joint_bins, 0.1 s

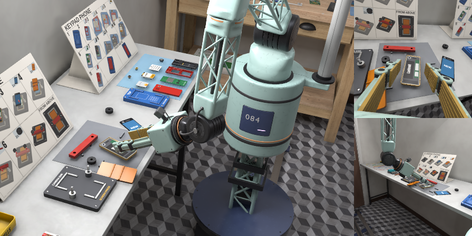R joints 8 49 123 -77 58 -10, 580 -359 65, -22 -80 -56, -97 26 0, 71. Torso joints 150. Camera 1781 153 1051, -79 -23 -56, -32 94 7

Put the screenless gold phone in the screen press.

128 129 127 128 128 129 103 128
